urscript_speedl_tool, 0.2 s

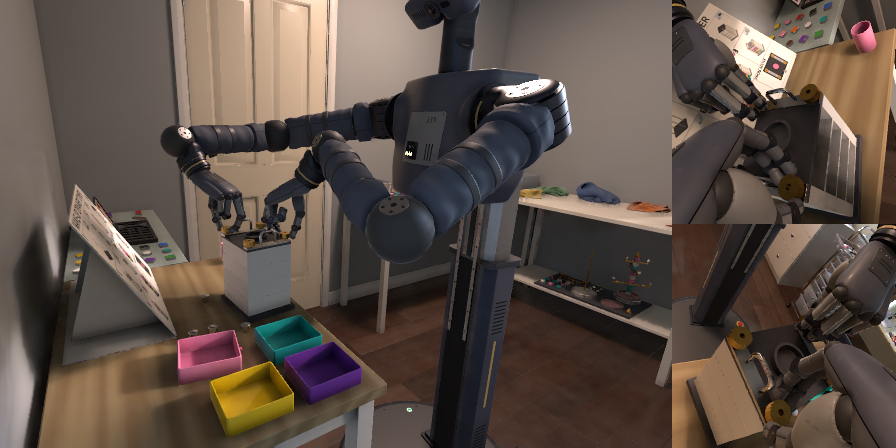R -253 244 849, 1 100 -1, 97 -1 -26, 18, tips 16 30 124, 23 63 125, 6 63 124, -9 40 59, -21 40 54. L -109 244 814, 0 100 0, 97 0 -26, 19, tips 15 -30 124, 23 -65 125, 7 -63 124, -10 -40 62, -21 -40 56. Base. Camera 437, 1 26 97, 100 -3 0

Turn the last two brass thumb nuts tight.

speedl(in_tool([-0.002, 0.002, -0.001, 0.01, 0.01, 1.09]), a=5) # right
rq_move(247) # right
set_thumb([0.000, 0.000, 0.000]) # right
set_index([0.000, 0.000, 0.000]) # right
set_middle([0.000, 0.000, 0.000]) # right
set_ring([0.000, 0.000, 0.000]) # right
set_little([-0.001, 0.003, -0.007]) # right
speedl(in_tool([0.000, -0.002, 0.002, 0.00, 0.00, 1.11]), a=5) # left
rq_move(245) # left
set_thumb([0.000, -0.013, -0.001]) # left
set_index([0.001, 0.006, 0.003]) # left
set_middle([0.000, 0.000, 0.000]) # left
set_ring([0.000, 0.000, -0.007]) # left
set_little([0.003, -0.002, -0.008]) # left
set_base([0.000, 0.000, 0.00])
